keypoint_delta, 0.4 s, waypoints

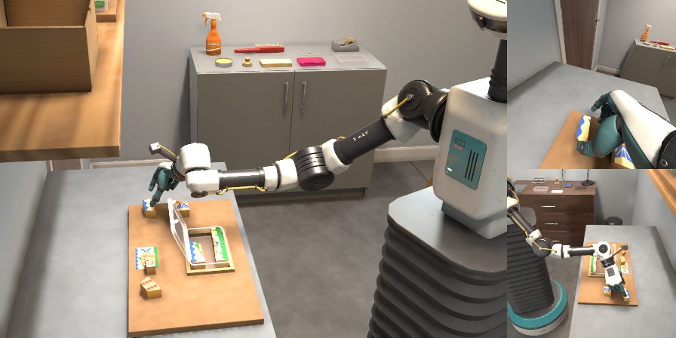R -251 872 1436, -49 87 -9, -19 -1 98, 44, tips 15 7 125, 15 87 125, 6 44 74, -10 40 66, -21 39 59. Base. Camera 952, 2 48 88, 100 -4 0

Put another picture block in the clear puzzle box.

R492506497486496514498496506t500500500i500500500m500500499r500500500l500501500 B499500500
